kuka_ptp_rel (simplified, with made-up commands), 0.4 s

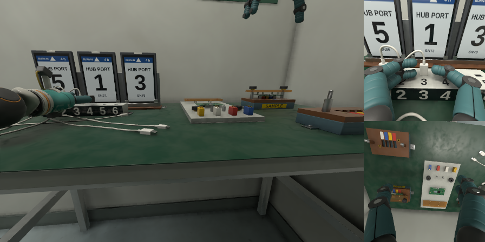R joints 159 85 -103 85 -63 108 122, 505 -339 272, 0 0 -100, 0 100 0, 126, tips 0 -75 146, 12 74 147, -12 74 147. L joints 121 65 -123 106 -26 -65 -132, 713 202 59, 99 -15 -2, -15 -99 -2, 26, tips 0 22 130, 12 -21 130, -12 -22 130. Torso joints 333. Base. Camera 180 -22 103, 94 -23 -26, -24 -97 0

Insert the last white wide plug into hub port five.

R: PTP_REL {A1 -0.06, A2 -0.03, A3 -0.03, A4 -0.11, A5 -0.01, A6 -0.03, A7 -0.10}
L: PTP_REL {A1 0.85, A2 3.74, A3 -0.57, A4 7.43, A5 -0.50, A6 -3.30, A7 -2.55}
L: GRIP(24.4)
L: SET_thumb({thumb_x 0.0, thumb_y -1.0, thumb_z 0.2})
L: SET_middle({middle_x 0.0, middle_y 1.7, middle_z -0.1})
